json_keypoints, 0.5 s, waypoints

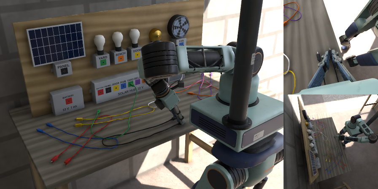R 277 47 29, -4 -51 -86, -100 6 0, 11. Base. Camera -566 803 684, 75 -50 -43, -56 -83 -3
{"arm": {"points": [281.1, 108.1, 132.0, 292.1, 45.7, 29.0, 261.4, 47.6, 29.1]}, "base": [0.0, 0.0, 0.000]}

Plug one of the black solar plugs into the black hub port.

{"arm": {"points": [307.8, 121.8, 224.4, 330.8, 63.9, 121.3, 311.3, 59.4, 121.4]}, "base": [0.2, 0.0, 0.000]}
